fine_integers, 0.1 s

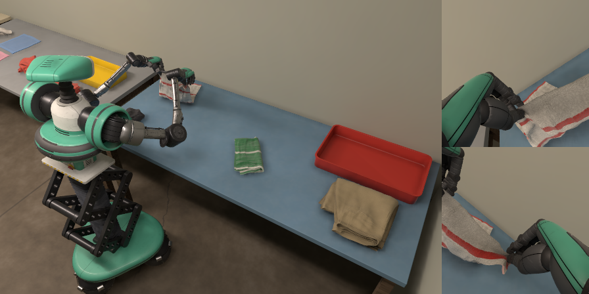R 667 -145 220, 29 11 -95, 94 15 31, 0, tips 16 41 124, 23 54 127, 5 50 126, -13 47 122, -28 49 109. L 702 49 215, 31 -11 -94, -94 9 -32, 0, tips 16 -37 125, 22 -52 126, 4 -50 124, -13 -47 122, -28 -49 109. Base. Camera -672 -1183 1296, 62 38 -68, 50 -87 -3
66728,-14505,21950,19118,22598,4198,0,1592,4126,12433,2265,5379,12671,453,5032,12596,-1271,4709,12176,-2805,4924,10946,70161,4949,21479,-19733,21960,-4393,0,1564,-3669,12473,2201,-5250,12632,366,-4971,12414,-1265,-4657,12191,-2791,-4885,10919,0,0,0

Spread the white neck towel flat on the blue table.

66794,-14507,21636,19149,22637,4101,0,2130,8344,9821,1769,2392,11141,500,3643,11820,-1270,4734,12175,-2799,4920,10946,70192,4950,21255,-19755,21975,-4395,0,2162,-8120,9796,1768,-2379,11082,496,-3939,11819,-1265,-4731,12180,-2782,-4960,10918,7,0,0
